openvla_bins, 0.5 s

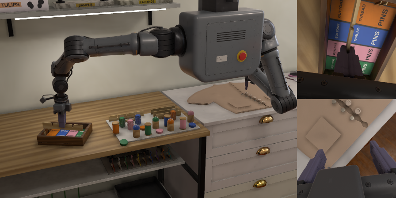R 619 -66 2056, 17 66 73, 95 8 -29, 94. L -429 128 1783, -3 94 35, 11 -35 93, 4. Camera 812, -2 -94 -35

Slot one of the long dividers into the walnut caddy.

128 128 128 128 128 128 255 131 137 131 128 128 128 0
